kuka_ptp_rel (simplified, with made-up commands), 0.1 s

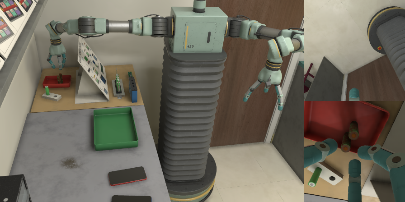R joints 113 75 90 64 50 85 -62, -72 -787 121, -1 -1 -100, 16 99 -1, 25, tips 0 -34 147, 12 7 147, -11 7 147. L joints 98 36 -86 91 -126 122 -77, 534 198 258, 0 0 -100, 0 -100 0, 142, tips 0 82 147, 71 -41 147, -71 -41 147. Torso joints 483. Base. Camera 1561 -407 929, -83 9 -54, 9 100 3

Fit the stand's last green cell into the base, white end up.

R: PTP_REL {A1 -0.72, A2 -1.19, A3 2.12, A4 -1.53, A5 -1.08, A6 -0.73, A7 1.71}
